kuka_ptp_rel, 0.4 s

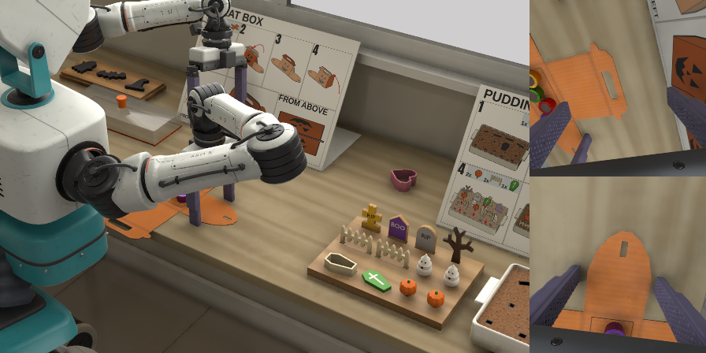R joints 121 56 -115 132 -76 80 -22, 332 -213 12, 0 0 -100, -100 -6 0, 99. L joints 104 -7 -92 39 -61 99 -44, 509 -65 95, -22 -19 -96, 98 -7 -21, 128. Torso joints 221. Base. Camera -741 -1285 1111, 63 54 -56, 65 -76 0

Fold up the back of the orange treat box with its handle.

R: PTP_REL {A1 -0.03, A2 0.04, A3 0.02, A4 -0.04, A5 0.01, A6 -0.04, A7 -0.16}
R: GRIP(80.4)
